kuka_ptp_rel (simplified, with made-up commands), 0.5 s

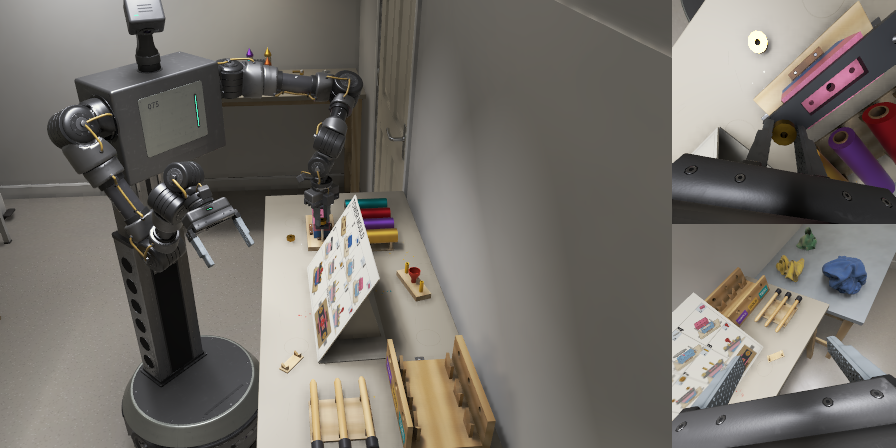R joints 26 -10 2 131 -34 -112 -150, 556 -200 1197, 73 -6 -68, -8 -100 0, 106. L joints 79 53 -110 120 -67 -20 144, 385 337 963, 1 0 -100, 19 98 0, 27. Torso joints 911. Base. Camera 1453 -922 1968, -53 66 -53, 78 63 0

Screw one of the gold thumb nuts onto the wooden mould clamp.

R: PTP_REL {A1 -0.03, A2 0.05, A3 -0.07, A4 -0.08, A5 -0.08, A6 0.07, A7 0.16}
L: PTP_REL {A1 1.41, A2 -0.23, A3 -2.33, A4 -0.14, A5 1.77, A6 0.39, A7 -27.76}
L: GRIP(0.0)
